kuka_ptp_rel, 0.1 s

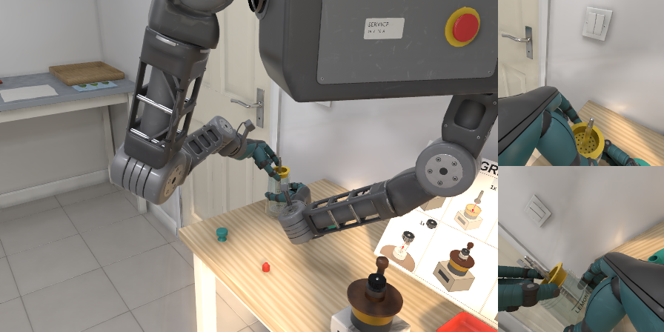R joints -3 -7 -44 55 77 61 22, 447 7 69, 89 39 -24, 40 -92 1, 59, tips 15 10 124, 21 83 125, 4 84 125, -13 85 122. L joints 6 19 -30 88 63 -44 1, 455 13 129, -25 -64 -72, -93 36 0, 34, tips 15 -12 125, 15 -78 126, 7 -43 70, -10 -41 62. Torso joints 619. Base. Camera -594 312 635, 89 -19 -41, -20 -98 1

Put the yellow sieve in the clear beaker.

R: GRIP(43.6)
L: PTP_REL {A1 -0.01, A2 -0.03, A3 -0.02, A4 -0.08, A5 0.03, A6 0.06, A7 -0.09}
L: GRIP(19.2)
